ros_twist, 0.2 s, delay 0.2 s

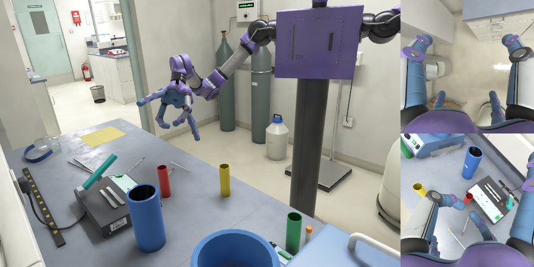R 717 -399 228, 74 19 -64, -6 -93 -35, 19, tips 0 -19 163, 146 0 157, 0 19 163, -146 0 157. L 473 416 430, 52 19 -83, 34 -94 0, 195, tips 0 110 179, 110 0 179, 0 -110 179, -110 0 179. Camera 1462 103 587, -81 -42 -40, -43 90 -8

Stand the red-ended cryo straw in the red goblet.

right_twist: {linear: {x: -0.159, y: 0.108, z: -0.180}, angular: {x: 0.39, y: 1.03, z: 0.35}}
right_gripper: {position: 0.019}
right_thumb: {thumb_x: 0.000, thumb_y: 0.000, thumb_z: 0.000}
right_index: {index_x: 0.000, index_y: 0.000, index_z: 0.000}
right_middle: {middle_x: 0.000, middle_y: 0.000, middle_z: 0.000}
right_ring: {ring_x: 0.000, ring_y: 0.000, ring_z: 0.000}
left_twist: {linear: {x: 0.000, y: 0.000, z: 0.000}, angular: {x: 0.00, y: 0.00, z: 0.00}}
left_gripper: {position: 0.195}
left_thumb: {thumb_x: 0.000, thumb_y: 0.000, thumb_z: 0.000}
left_index: {index_x: 0.000, index_y: 0.000, index_z: 0.000}
left_middle: {middle_x: 0.000, middle_y: 0.000, middle_z: 0.000}
left_ring: {ring_x: 0.000, ring_y: 0.000, ring_z: 0.000}
